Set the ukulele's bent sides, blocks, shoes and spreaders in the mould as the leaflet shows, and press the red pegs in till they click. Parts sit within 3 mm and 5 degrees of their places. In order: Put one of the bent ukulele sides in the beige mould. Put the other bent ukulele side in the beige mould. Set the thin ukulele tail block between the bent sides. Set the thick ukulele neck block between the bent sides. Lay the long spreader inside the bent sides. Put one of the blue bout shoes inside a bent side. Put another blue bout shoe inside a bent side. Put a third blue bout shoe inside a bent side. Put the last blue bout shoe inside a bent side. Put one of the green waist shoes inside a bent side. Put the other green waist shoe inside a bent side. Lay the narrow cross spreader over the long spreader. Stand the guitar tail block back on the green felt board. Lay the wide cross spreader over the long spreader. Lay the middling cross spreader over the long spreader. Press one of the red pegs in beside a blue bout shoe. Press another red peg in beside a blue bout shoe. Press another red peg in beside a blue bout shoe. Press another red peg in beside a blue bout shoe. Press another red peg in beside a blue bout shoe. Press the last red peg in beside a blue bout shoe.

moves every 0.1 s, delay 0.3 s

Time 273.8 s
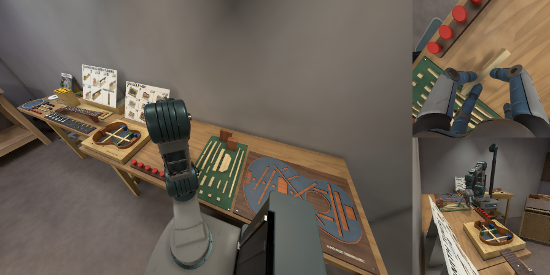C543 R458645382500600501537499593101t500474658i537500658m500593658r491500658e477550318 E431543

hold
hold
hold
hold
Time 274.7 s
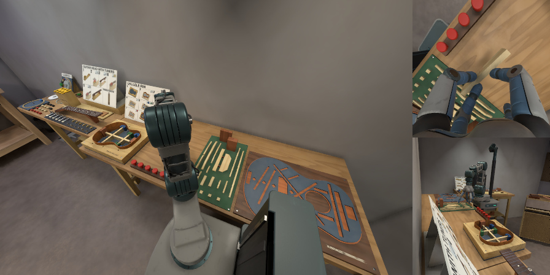C543 R458638382500600500537500593101t500474658i537500658m500593658r491500658e477550316 E431543

B536501520
R498500500 B542501524
B548501526
R499500500 B553501528
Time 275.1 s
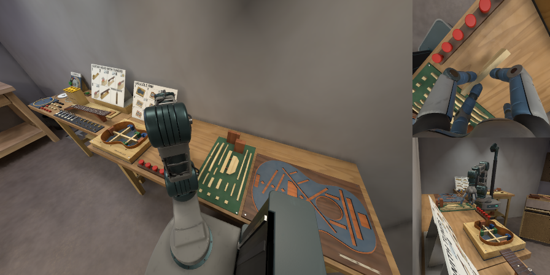C543 R458638382500600500537500593101t500474658i537500658m500593658r491500658e477550316 E431543

B558502531
B562502533
B565502534
B567502535
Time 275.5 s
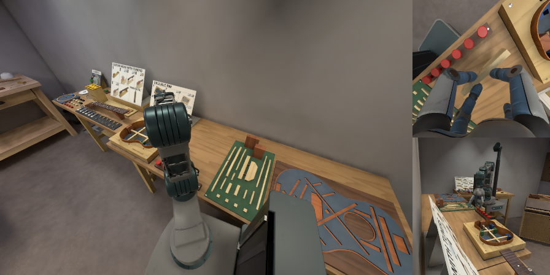C543 R457638382500600500537500593101t500474658i537500658m500593658r491500658e477550316 E431543

B570502537
B571503538
B572503539
B572503538
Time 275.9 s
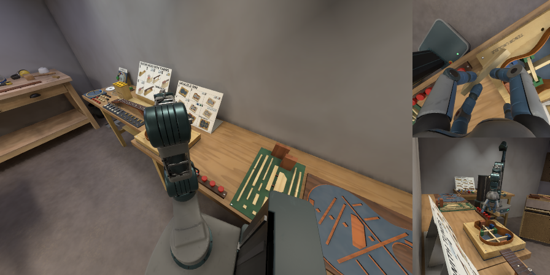C543 R457638382500600500537500593101t500474658i537500658m500593658r491500658e477550316 E431543

B572503537
B570503537
B568502535
B565502533
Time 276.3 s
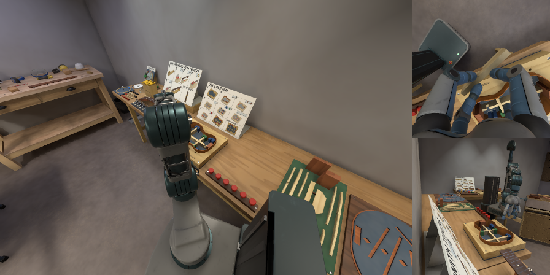C543 R458638382500600500537500593101t500474658i537500658m500593658r491500658e477550316 E431543

B562502533
B558502532
B554502529
B549502526
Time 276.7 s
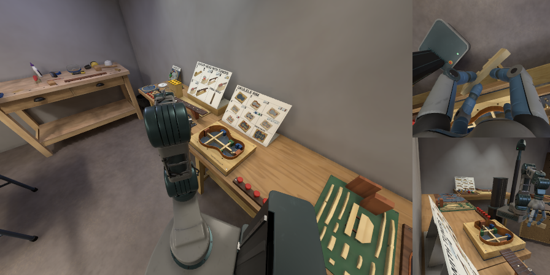C543 R458638382500600500537500593101t500474658i537500658m500593658r491500658e477550316 E431543

B544501522
B538501518
B531501516
B524501513
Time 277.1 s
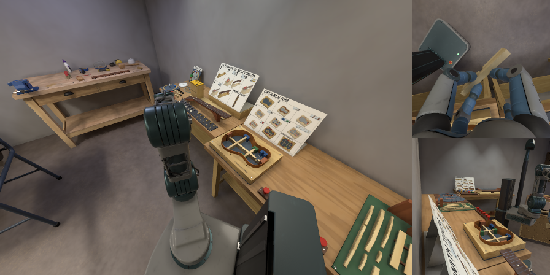C543 R458638382500600500537500593101t500474658i537500658m500593658r491500658e477550316 E431543

B518501508
B511500505
R501500500 B505500503
B501500499
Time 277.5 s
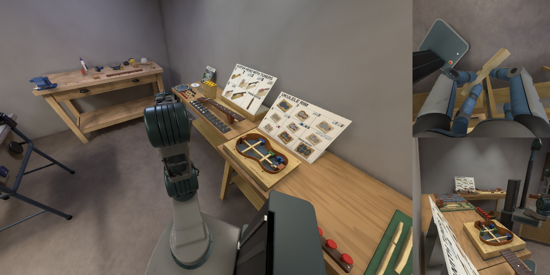C543 R458638382500600500537500593101t500474658i537500658m500593658r491500658e477550316 E431543

B501500493
B502500486
B503500479
B504500471
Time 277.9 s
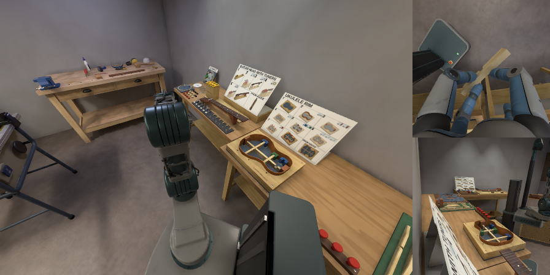C543 R458638382500600500537500593101t500474658i537500658m500593658r491500658e477550316 E431543

R501500500 B505500465
B506500459
B507500454
B507500448
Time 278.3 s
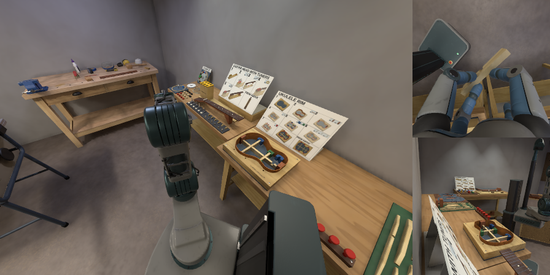C543 R458638382500600500537500593101t500474658i537500658m500593658r491500658e477550316 E431543

R500499500500501500500 B508500443
R501499500 B509500438
B510500433
B511500429
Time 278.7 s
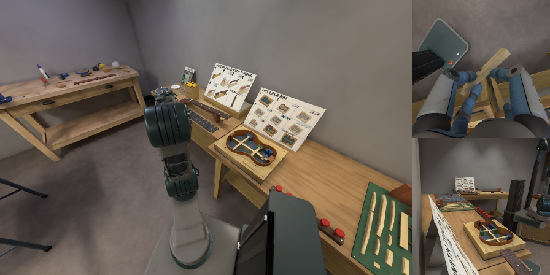C543 R458638382500600500537500593101t500474658i537500658m500593658r491500658e477550316 E431543

B511500425
B511500421
R501500500 B512499418
B513499416
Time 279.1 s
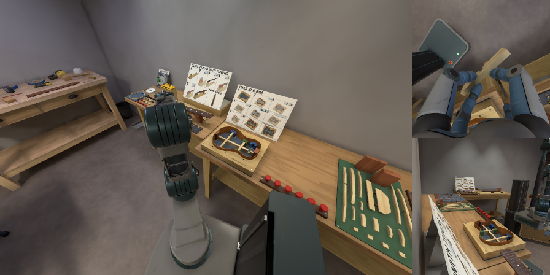C543 R458638382500600500538500592101t500474658i537500658m500593658r491500658e477550316 E431543

B513499414
B513499413
B513499413
B513499413
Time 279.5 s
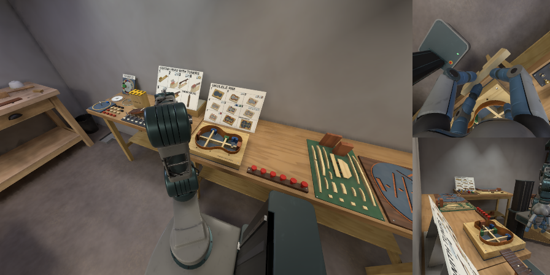C543 R458638382500600500538500592101t500474658i537500658m500593658r491500658e477550316 E431543

B513499412
B512499413
B512499415
B512499417
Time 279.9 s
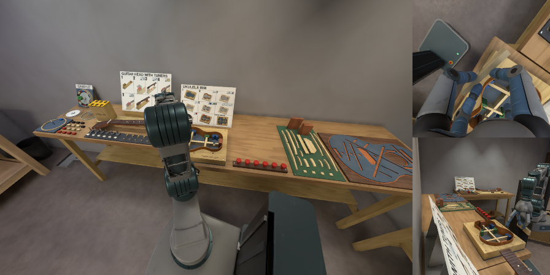C543 R458638382500600500538500592101t500474658i537500658m500593658r491500658e477550316 E431543

B512499419
B512499422
B511499426
B511499430
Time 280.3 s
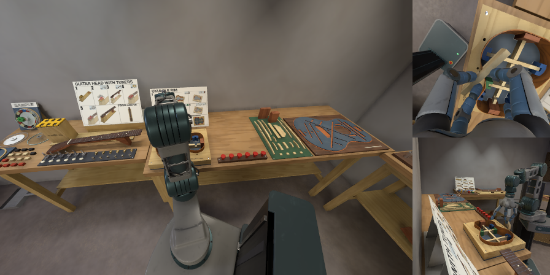C543 R458638382500600500538500592101t500474658i537500658m500593658r491500658e477550316 E431543

R500500500 B510499434
B509499439
B508500444
B508500450
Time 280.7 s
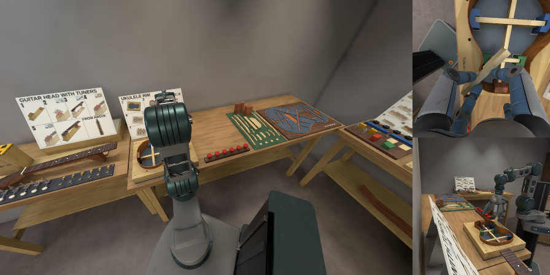C543 R458638382500600500538500592101t500474658i537500658m500593658r491500658e477550316 E431543

B507500455
R499500500 B506500460
B505500466
B504500473
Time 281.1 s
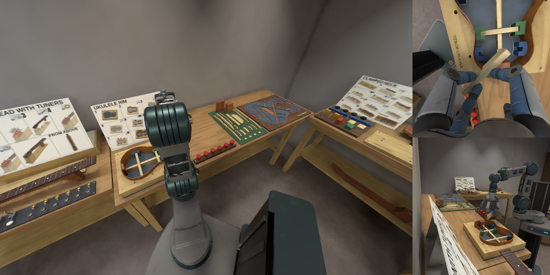C543 R458638382500600500538500592101t500474658i537500658m500593658r491500658e477550316 E431543

B503500480
B502500487
R499499499500499500500 B501500493
hold
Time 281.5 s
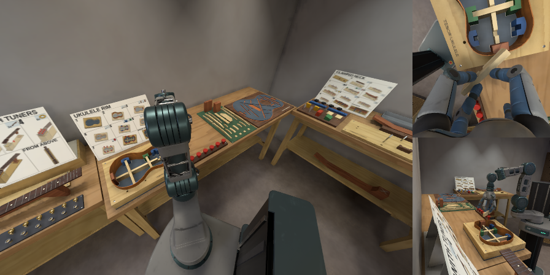C543 R458638382500600500538500592101t500474658i537500658m500593658r491500658e477550316 E431543

hold
hold
B500500500 E507500
E530500
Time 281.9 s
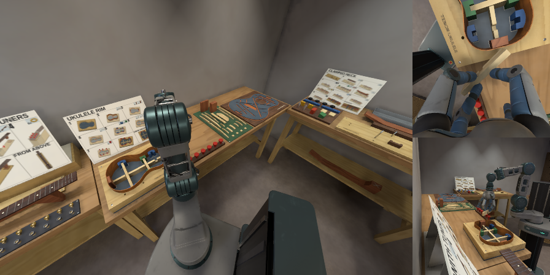C543 R458638382500600500537500593101t500474658i537500658m500593658r491500658e477550316 E431543

E562500
E591500
E603500
E595500
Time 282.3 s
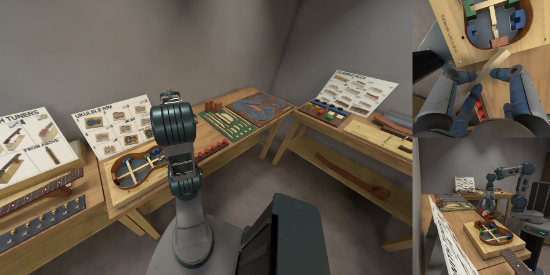C543 R468638384500600500543500590101t500474658i537500658m500593658r491500658e483550317 E434543

E566500
hold
hold
hold
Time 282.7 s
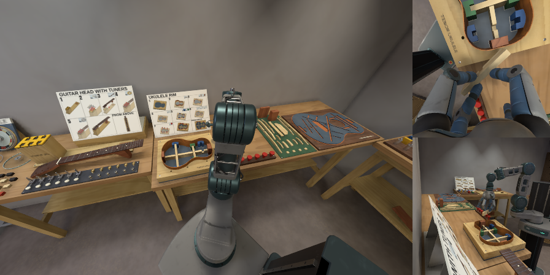C543 R532638384500600500576500565101t500474658i537500658m500593658r491500658e519550316 E458543

hold
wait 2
R489499503502505498500
R476498508505510495500
R463497512507517490500
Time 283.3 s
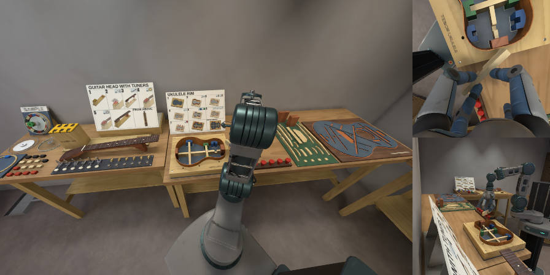C543 R545638381500600500581500559101t500474658i537500658m500593658r491500658e526550314 E463543

R457496514508523487500
R454496515508526485500
R456496514507524484500
R464497512505518487500
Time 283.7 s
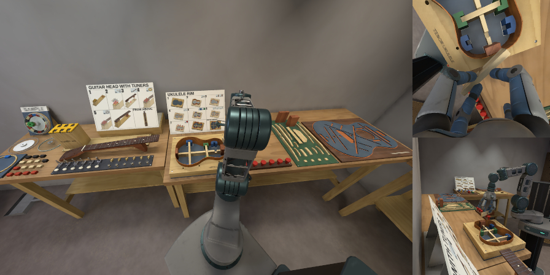C543 R536637384508600505588491547101t500474658i537500658m500593658r491500658e520550313 E463543

R474499509503512492500
R487499504501506496500
R495500501
R499500500
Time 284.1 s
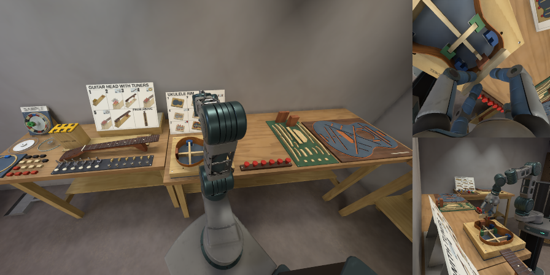C543 R520635390530595508594469514101t500474658i537500658m500593658r491500658e508550319 E463543

hold
hold
hold
R501509500
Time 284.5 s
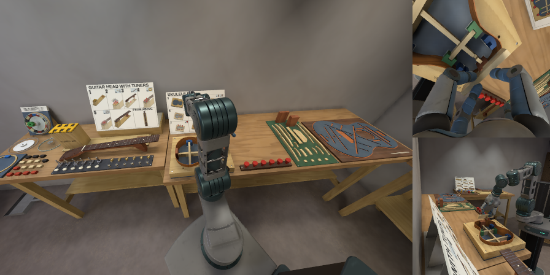C543 R516635391534594508593466509101t500474658i537500658m500593658r491500658e504550322 E463543

R501518500
R502526500
R502529500
R501526499
R500519499
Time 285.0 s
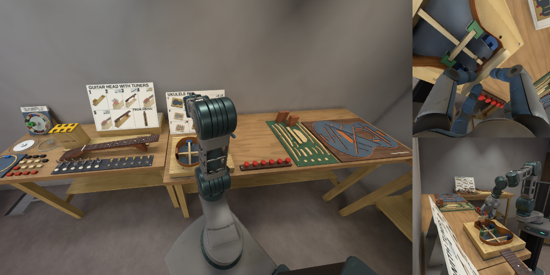C543 R516639391534594508593466509101t500474658i537500658m500593658r491500658e504550323 E463543

R500509499
hold
R500500500
hold
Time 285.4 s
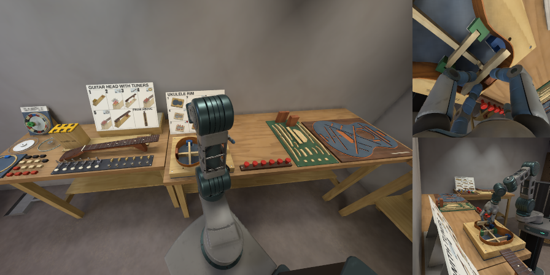C543 R517650390534594507593465509101t500474658i537500658m500593658r491500658e503550327 E463543

hold
R500501500501500500500
R500503500504501500500
R499505500506501500500
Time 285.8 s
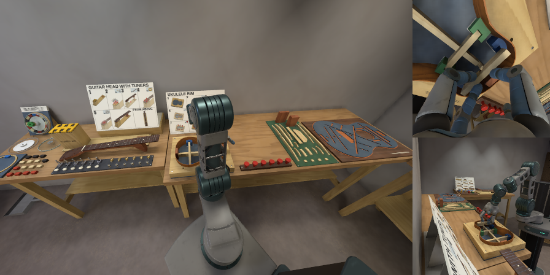C543 R517650391534594508593466509101t500474658i537500658m500593658r491500658e503550327 E463543

R499505499
R500505499
R500503498
R501502497
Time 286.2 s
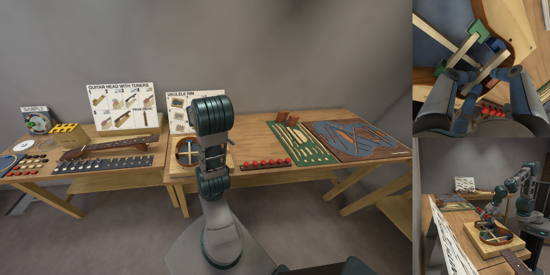C543 R517652391534593512594465506101t500474658i537500658m500593658r491500658e503550326 E463543

R500502498497500499500
R499503501494500499500
R498503502495500500500
R499502502498500503500
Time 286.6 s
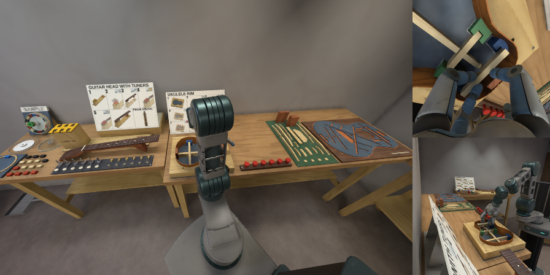C543 R517653390534593512593465507101t500474658i538500658m500593658r492500658e503550326 E463543

R502502502499500509500
R506502502498500515500
R508503502498499517500
R508504502498500518500
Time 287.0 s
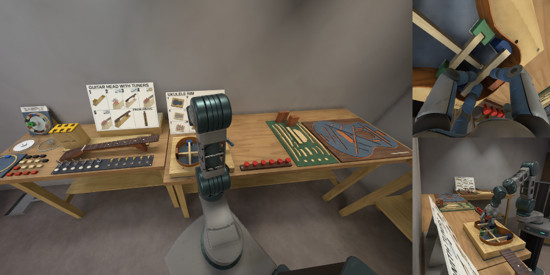C543 R516654390532595507594468508100t500474658i537500658m500593658r492500658e502551329 E463543

R507504501498500517500
R506503501499500512500
R503503500
R500504500500500502500
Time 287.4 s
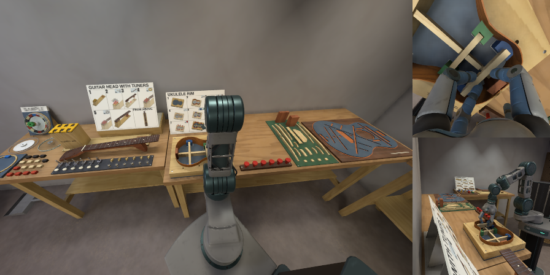C543 R518655391509600504599491509100t500474658i538500658m500593658r491500658e510550328 E463543

R500505500
R501505500
R500505500
R500505500
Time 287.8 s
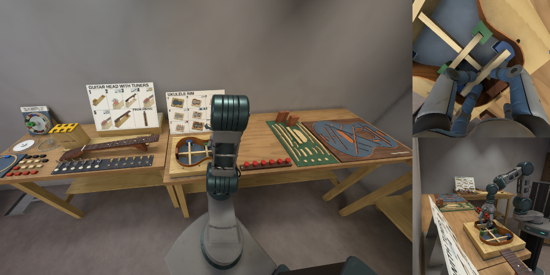C543 R519656391501600503600499509101t500474658i538500658m500593658r491500658e514551329 E463543

R500506500
R500506500
R500505500
R500506500
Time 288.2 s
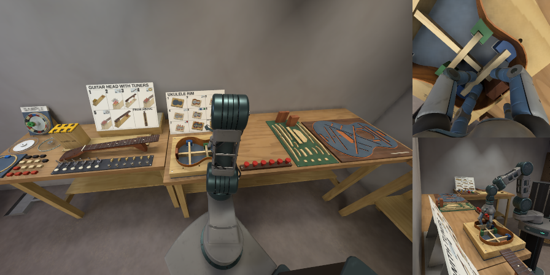C543 R519659391501600503600499509100t500474658i537500658m500593658r491500658e515551330 E463543

R500506500
R500505500
R500505500
R501503500
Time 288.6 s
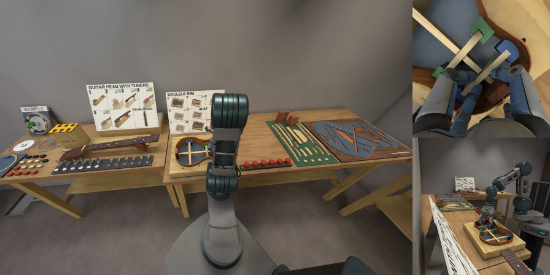C543 R519661391501600503600499509101t500474658i537500658m500593658r491500658e515551332 E463543

R502502500
hold
hold
hold
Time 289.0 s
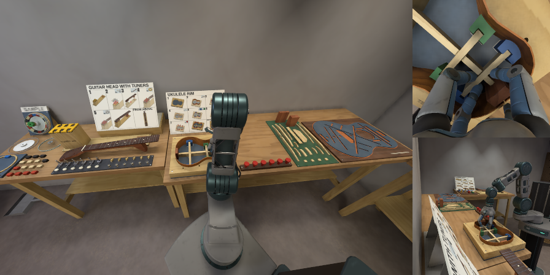C543 R519662391501600504600499509100t500474658i538500658m500593658r492500658e515551333 E463543

Rt500488500i499500499r498500500
Rt500485499i498500498r497500499
Rt500486498i498500497
Rt500494500i500500499r499500500
Rt500503501i501500501r501500501
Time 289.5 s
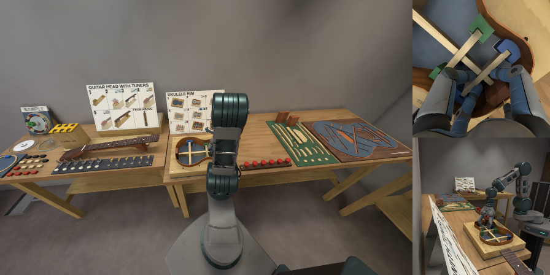C543 R519663391501600504600499509106t500468657i537500658m500593658r491500658e515551333 E463543

Rt500506501
Rr501500500
Rt500503500
hold
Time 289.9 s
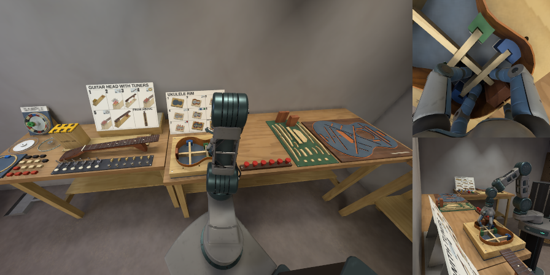C543 R519663391501600503600499509113t500461657i537500657m500593658r489500658e515551333 E463543

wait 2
R501499500
R501495500
R501490500
R500486500e503498490
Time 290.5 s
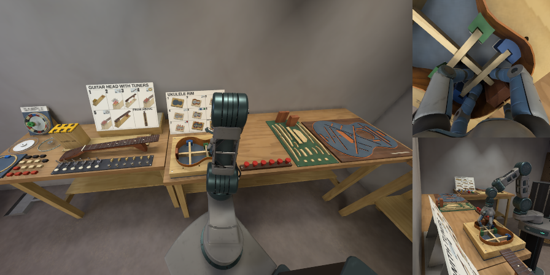C543 R519663391501600503600499509109t500465657i537500657m500593658r490500657e515551333 E463543

R500483500
R500480500
R500478500
R500479500
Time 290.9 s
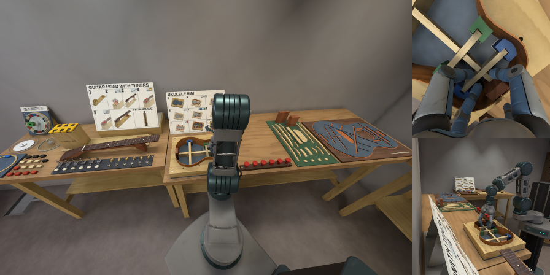C543 R520658391501600504600499509109t500465657i537500657m500593658r490500657e515551331 E463543

R500482500
R500490500
hold
hold
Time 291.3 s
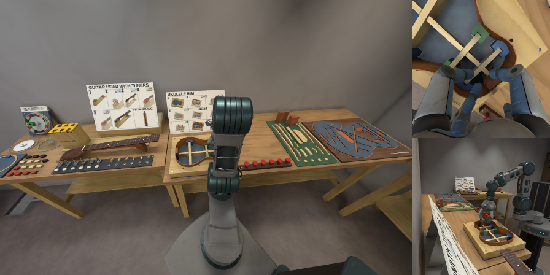C543 R520650391501600504600499509109t500465657i537500658m500593658r490500657e515550325 E463543

R500500500
hold
R503496499t500504500i495500500m500488500r479500500
R509489498500501500500
R524486496500504500500i495500500m500490499
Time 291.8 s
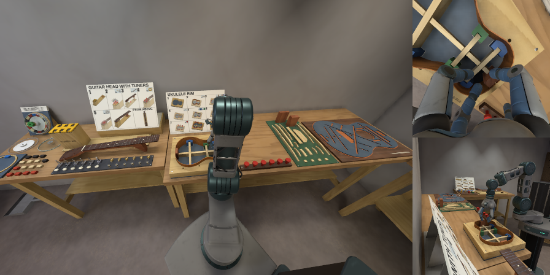C543 R520648391501600504600499509109t500465657i537500658m500593658r490500657e515550324 E463543

R542491493499508500500i497500500m500490499
R556497491499511500500m500489499
R562501489499513500500m500489500
R564502488500515500500m500488500
